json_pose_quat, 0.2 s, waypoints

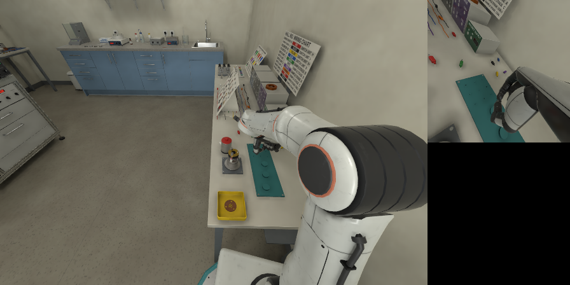R 640 54 89, 4 -4 -100, 68 -73 5, 0, tips 25 50 154, 26 79 157, 9 64 91, -14 60 81, -31 59 74. Camera 22 176 682, 72 17 -68, 23 -97 0
{"arm": {"position": [0.640, 0.054, 0.089], "rotation": [0.023, 0.931, 0.364, 0.010], "gripper": 0.000, "thumb": [0.025, 0.050, 0.154], "index": [0.026, 0.079, 0.157], "middle": [0.009, 0.064, 0.091], "ring": [-0.014, 0.060, 0.081], "little": [-0.031, 0.059, 0.074]}}

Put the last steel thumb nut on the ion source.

{"arm": {"position": [0.629, 0.077, 0.111], "rotation": [0.020, 0.879, 0.476, 0.017], "thumb": [0.025, 0.055, 0.152], "index": [0.027, 0.073, 0.154], "middle": [0.009, 0.064, 0.089], "ring": [-0.014, 0.060, 0.080]}}
